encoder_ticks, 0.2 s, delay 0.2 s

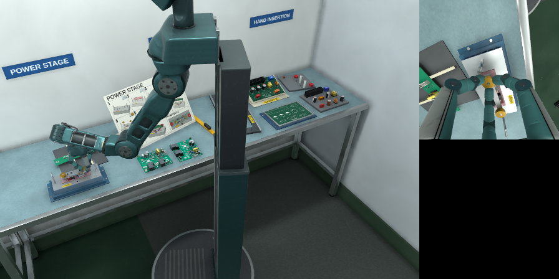R joints 10 27 77 -41 -110 -87, 489 -142 84, 0 0 -100, 43 90 0, 17, tips 0 -18 153, 14 8 151, -14 8 151. Torso joints 741. Base. Camera 27 1038 1145, -5 -78 -62, -100 7 -1
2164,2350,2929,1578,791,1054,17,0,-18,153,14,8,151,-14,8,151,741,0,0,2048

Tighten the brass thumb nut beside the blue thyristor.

2166,2350,2929,1578,788,1056,18,0,-19,153,15,8,152,-15,8,151,741,0,0,2048
